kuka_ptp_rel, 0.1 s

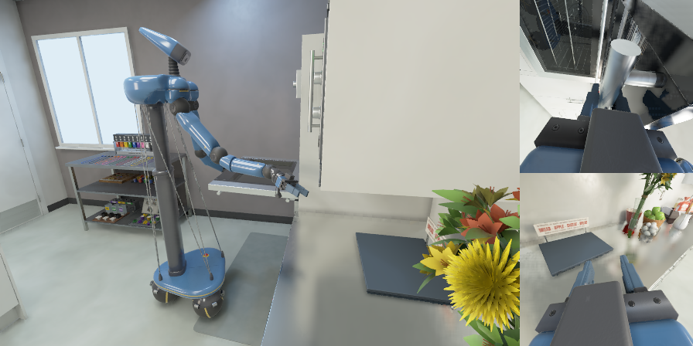R joints 36 39 48 -66 -25 54, 646 -721 229, 50 -84 -21, -80 -54 26, 50. L joints 50 2 56 91 -93 -34, 431 308 30, 74 -67 6, -6 3 100, 27. Torso joints 830. Base. Camera 358 -1762 663, 10 95 -30, 99 -11 -2

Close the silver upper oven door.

R: PTP_REL {A1 0.54, A2 0.95, A3 -1.77, A4 -1.19, A5 0.83, A6 1.26}
L: PTP_REL {A1 0.06, A2 -0.21, A3 0.43, A4 -0.02, A5 -0.05, A6 0.22}
L: GRIP(10.4)
